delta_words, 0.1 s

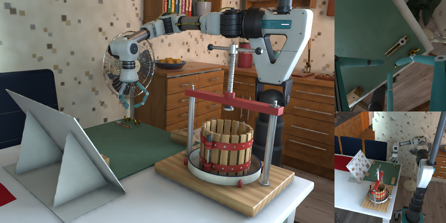R -163 390 1329, 2 100 0, 41 -1 91, 35, tips 0 -24 168, 21 12 168, -21 12 168. Base. Camera 1234, 1 28 96, 100 -2 0

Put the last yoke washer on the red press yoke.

R left 51 down 39 away 34 cw 7 tipleft 1t500500500i500500500m500500500 B500500500
